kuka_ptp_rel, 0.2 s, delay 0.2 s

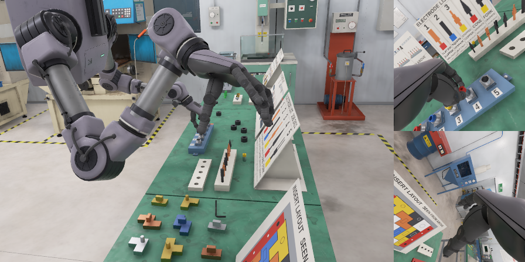R joints 25 32 122 -7 -104 -2, 483 -506 468, 2 -58 -82, 96 -23 19, 96, tips 15 -12 123, 26 105 124, 5 106 125, -16 106 122, -40 102 103. L joints -21 41 106 43 -43 -7, 388 429 89, 2 -2 -100, -97 25 -3, 4, tips 15 -37 124, 22 -61 126, 5 -50 124, -12 -43 56, -28 -40 51. Torso joints 638. Base. Camera 444 -1020 666, -5 93 -38, 100 3 -6

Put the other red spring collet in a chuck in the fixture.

L: PTP_REL {A1 0.69, A2 -1.32, A3 -1.41, A4 0.10, A5 0.12, A6 -1.71}
L: GRIP(0.0)
